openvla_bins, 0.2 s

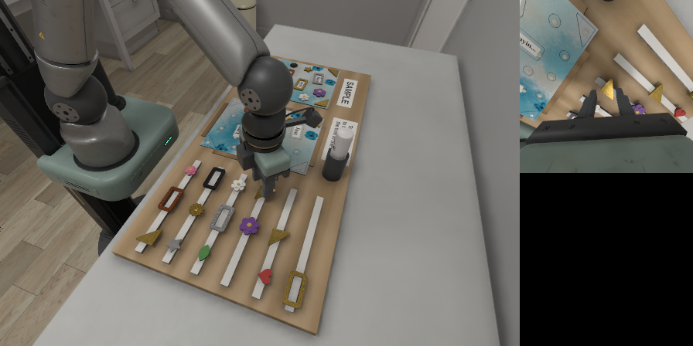R 6 20 560, -1 62 78, 43 71 -56, 35. Camera 503, 1 -63 -78

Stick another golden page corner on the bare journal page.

129 132 133 128 129 129 82
